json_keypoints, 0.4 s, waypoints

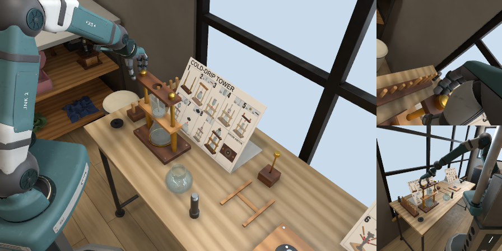R 180 569 313, 0 0 -100, 23 97 0, 42, tips 15 20 124, 21 74 125, 5 81 126. Base. Camera 529 -365 993, -12 71 -70, 99 16 0
{"arm": {"points": [179.9, 569.4, 433.4, 172.8, 539.1, 313.4, 187.3, 599.7, 313.4], "thumb": [14.9, 19.9, 124.0], "index": [21.2, 73.8, 125.0], "middle": [4.5, 80.5, 126.1]}, "base": [0.0, 0.0, 0.000]}

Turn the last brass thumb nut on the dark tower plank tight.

{"arm": {"points": [215.3, 568.5, 432.8, 206.9, 541.4, 312.8, 223.8, 595.9, 312.9], "thumb": [14.9, 19.0, 124.1], "index": [20.5, 72.1, 125.1], "middle": [4.4, 71.4, 124.6]}}
